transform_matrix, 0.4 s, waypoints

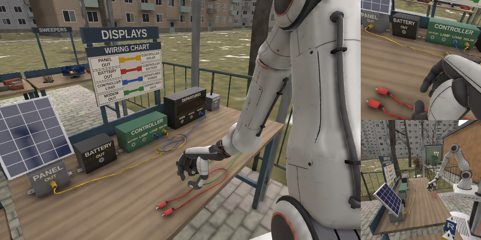R 486 55 48, -15 41 -90, 94 33 0, 9, tips 24 45 154, 25 89 157, 9 61 105, -14 57 94, -30 56 84. Base. Camera -31 241 594, 85 -27 -44, -31 -95 -1
matrix: -0.298 0.943 -0.148 0.486 0.851 0.333 0.407 0.055 0.433 -0.005 -0.901 0.048; gripper: 0.009; thumb: 0.024 0.045 0.154; index: 0.025 0.089 0.157; middle: 0.009 0.061 0.105; ring: -0.014 0.057 0.094; little: -0.030 0.056 0.084
base: 0.000 0.000 0.000

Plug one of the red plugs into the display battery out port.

matrix: -0.299 0.944 -0.144 0.485 0.853 0.331 0.403 0.057 0.427 -0.002 -0.904 0.049; index: 0.025 0.088 0.157; middle: 0.009 0.062 0.105; ring: -0.014 0.057 0.093
base: -0.060 0.053 -0.001
